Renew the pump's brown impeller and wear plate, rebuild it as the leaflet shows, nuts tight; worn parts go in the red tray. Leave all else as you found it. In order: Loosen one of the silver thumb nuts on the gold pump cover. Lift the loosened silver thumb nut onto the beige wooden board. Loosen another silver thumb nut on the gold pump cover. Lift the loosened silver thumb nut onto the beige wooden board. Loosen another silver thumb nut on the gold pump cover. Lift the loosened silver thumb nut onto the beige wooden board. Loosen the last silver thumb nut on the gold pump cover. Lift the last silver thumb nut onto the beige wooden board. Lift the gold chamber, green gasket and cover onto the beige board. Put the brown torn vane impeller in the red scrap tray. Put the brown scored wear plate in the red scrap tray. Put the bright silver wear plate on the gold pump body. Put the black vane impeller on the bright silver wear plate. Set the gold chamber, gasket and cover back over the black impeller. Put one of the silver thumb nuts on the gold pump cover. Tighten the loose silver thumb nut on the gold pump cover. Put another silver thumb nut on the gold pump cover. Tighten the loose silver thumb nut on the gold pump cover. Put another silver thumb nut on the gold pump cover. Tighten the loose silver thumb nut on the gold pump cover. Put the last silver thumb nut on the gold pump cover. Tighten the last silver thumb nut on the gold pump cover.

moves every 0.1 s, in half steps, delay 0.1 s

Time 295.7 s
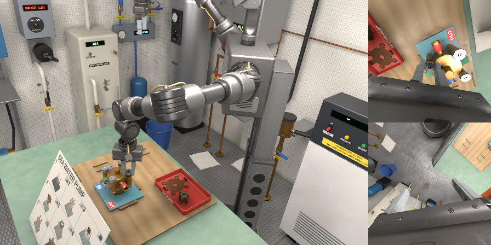C530 R450593641500600500490500400110e513533647 L455695476500600500403500524025e493595440

L502502503500620500500e502510496
L502502503500622500500
L502502503500620500500
L504502502500622500500
L504502502500622500500e500504500
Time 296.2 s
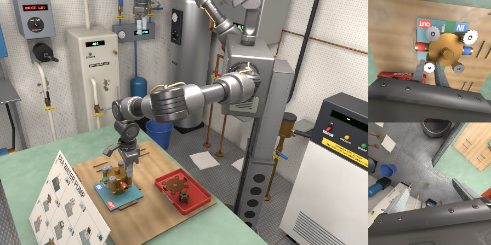C530 R450593641500600500490500400110e513533647 L455695476500600500472500596025e493595440

L504502502500620500500
L503502501500620500500
L503502501500622500500e500504500
L503502501500622500500
L503502501500620500500
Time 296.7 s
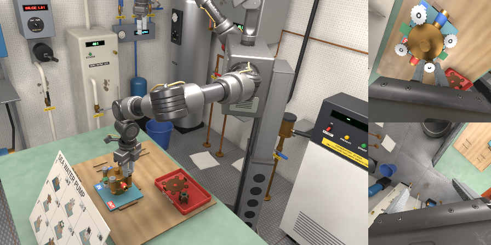C530 R450593641500600500490500400110e513533647 L455695476500600500569500572025e493595440

L502502499500620500500e500504500
L502502499500620500500
L502502499500618500500
L502502499500620500500
L501502497500614500500
